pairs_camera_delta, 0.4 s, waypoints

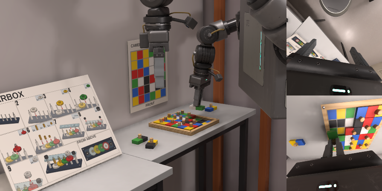R 227 29 1815, -11 94 32, -52 22 -82, 12. L 39 -43 1075, 3 97 23, 0 23 -97, 110. Base. Camera 539, -3 -97 -23

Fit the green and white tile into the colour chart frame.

R: position x=-2 y=+25 z=-67 rotation rx=-0.4 ry=+7.9 rz=+1.6 grip=-12 | L: position x=+0 y=+0 z=+0 | base forward=+0 left=+0 turn_left=+0.0
